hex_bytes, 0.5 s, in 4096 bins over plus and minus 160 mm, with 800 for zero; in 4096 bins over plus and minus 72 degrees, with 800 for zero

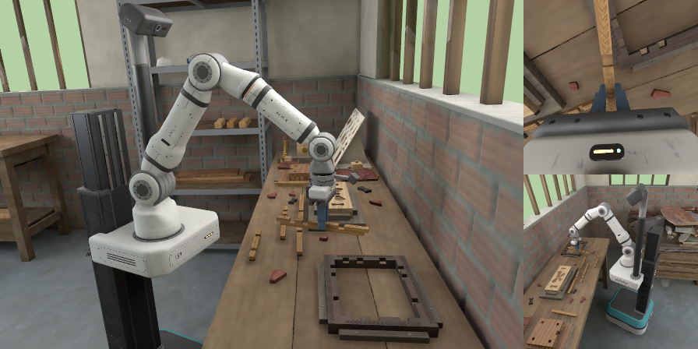R 151 446 1013, 0 100 0, -42 0 -91, 15. Base. Camera 554, -1 28 96, 100 5 0

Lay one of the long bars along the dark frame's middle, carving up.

BC6B74807802803B57FFF800800800
